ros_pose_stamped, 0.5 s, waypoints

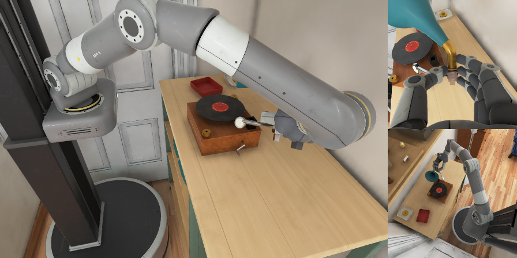R 645 -269 150, 21 77 -61, 93 -35 -13, 20, tips 0 -22 175, 30 15 178, 0 21 178, -30 23 178. Base. Camera 282 -742 550, 17 77 -62, 98 -21 1
pose: {position: {x: 0.6445, y: -0.2693, z: 0.1499}, orientation: {x: -0.755, y: -0.484, z: -0.326, w: 0.297}}
gripper: {position: 0.0196}
thumb: {thumb_x: 0.0000, thumb_y: -0.0217, thumb_z: 0.1754}
index: {index_x: 0.0303, index_y: 0.0149, index_z: 0.1778}
middle: {middle_x: 0.0000, middle_y: 0.0211, middle_z: 0.1781}
ring: {ring_x: -0.0303, ring_y: 0.0226, ring_z: 0.1780}
base: {forward: 0.0000, left: 0.0000, turn_left: 0.000}

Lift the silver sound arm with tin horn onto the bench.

pose: {position: {x: 0.6836, y: -0.3293, z: 0.1027}, orientation: {x: -0.882, y: -0.399, z: -0.185, w: 0.166}}
gripper: {position: 0.0047}
thumb: {thumb_x: 0.0000, thumb_y: 0.0083, thumb_z: 0.1606}
index: {index_x: 0.0303, index_y: -0.0018, index_z: 0.1706}
middle: {middle_x: 0.0000, middle_y: 0.0045, middle_z: 0.1716}
ring: {ring_x: -0.0303, ring_y: 0.0052, ring_z: 0.1716}
